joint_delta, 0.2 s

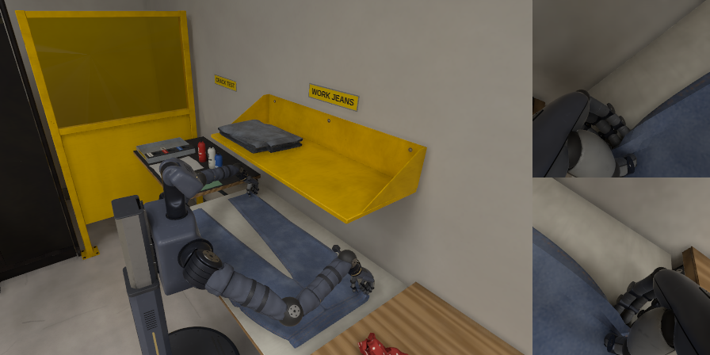R joints 54 32 -36 67 37 -72 21, 703 -313 766, -5 1 -100, 100 -8 -5, 20, tips 15 27 125, 21 63 126, 4 61 125, -12 57 121, -28 60 110. L joints 76 56 -82 36 97 -48 -15, 641 615 766, -4 -1 -100, -99 -16 4, 17, tips 15 -29 124, 21 -65 126, 4 -58 125, -12 -58 122, -27 -58 109. Torso joints 560. Base. Camera -142 -1075 1832, 41 79 -45, 89 -46 1

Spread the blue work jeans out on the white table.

R501498499495500501498481t500507500i500494500m500495500r500496500l500494500 L499495500492501499495490t500495500i500506500m500505500r500505500l500505500 B500500500
